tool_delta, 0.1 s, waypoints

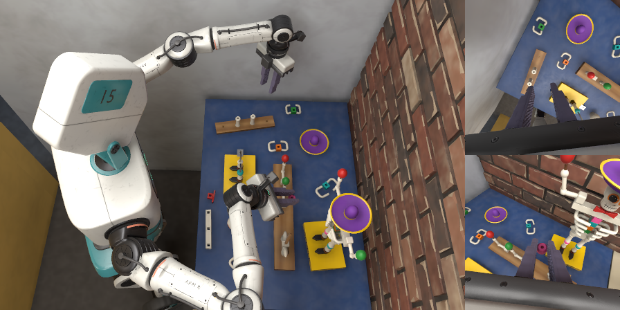R 196 1206 449, 66 70 26, 37 -1 -93, 20. L 136 1177 848, -7 100 -5, 63 0 -78, 34. Base. Camera 1474, 1 90 44, 100 -1 0

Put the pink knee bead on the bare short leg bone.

R511442485519501481480 L500500500500500499500 B500500500
